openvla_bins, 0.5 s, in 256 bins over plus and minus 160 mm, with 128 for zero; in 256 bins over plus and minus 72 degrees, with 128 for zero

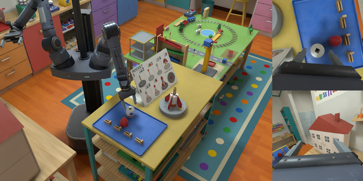R -864 -318 1746, 13 70 -70, -99 15 -3, 110. L -43 102 1770, 20 89 40, -81 38 -45, 78. Base. Camera 1328, 0 -76 -65

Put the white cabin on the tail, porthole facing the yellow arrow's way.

128 128 128 128 128 128 255 128 132 132 128 129 129 181 128 128 128
